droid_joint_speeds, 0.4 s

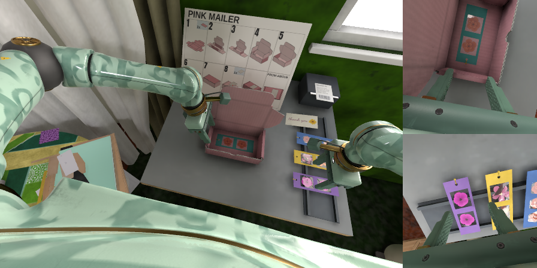R joints 44 63 -65 121 90 -100 -5, 348 -293 858, 2 -1 -100, 100 1 2, 66. L joints 78 33 -100 103 95 -65 -1, 412 58 868, 0 -34 -94, -100 0 0, 59. Torso joints 355. Base. Camera 113 15 1376, 48 11 -87, 23 -97 0

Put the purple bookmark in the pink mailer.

[-0.09, 0.13, 0.01, 0.04, -0.05, 0.14, -0.12, 0.40, 0.00, 0.00, 0.00, 0.00, 0.00, 0.00, 0.01, 0.46, 0.000, 0.000, 0.000, 0.000]
